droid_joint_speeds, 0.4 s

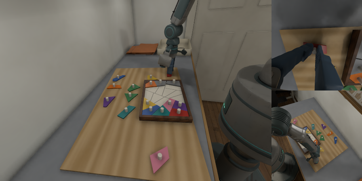R joints 11 40 116 0 23 -22, 503 -93 28, 1 0 -100, -17 98 0, 12. Torso joints 174. Base. Camera 222 606 428, 52 -62 -59, -80 -59 -8

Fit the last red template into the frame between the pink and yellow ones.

[-0.01, -0.14, 0.03, 0.00, 0.12, -0.04, 0.91, 0.000, 0.000, 0.000, 0.000]
